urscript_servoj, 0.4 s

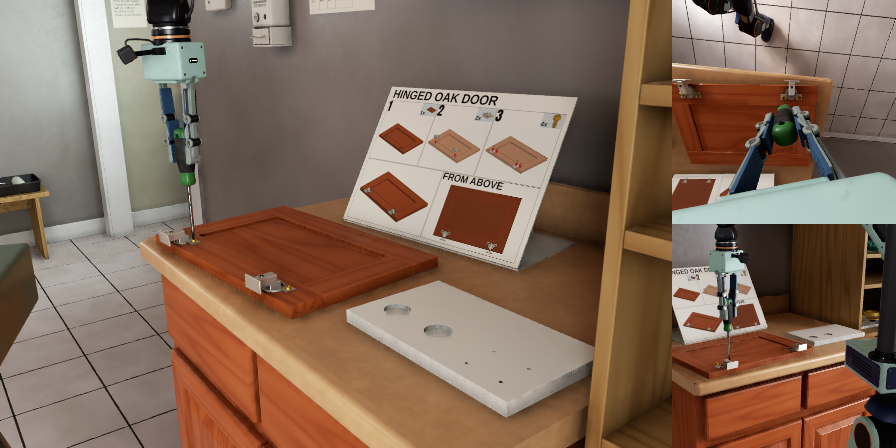R joints -54 30 10 85 -7 67 23, 293 467 188, 1 -2 -100, -67 74 -2, 31. Torso joints 407. Base. Camera 319 -657 378, 20 93 -29, 98 -22 -3
servoj([-0.9427, 0.5178, 0.1780, 1.4762, -0.1148, 1.1714, 0.4069])
rq_move(199)
set_torso([0.407])
set_base([0.000, 0.000, 0.0000])

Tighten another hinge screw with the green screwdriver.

servoj([-1.0686, 0.5205, -0.0071, 1.4693, -0.0107, 1.1687, 1.2639])
rq_move(213)
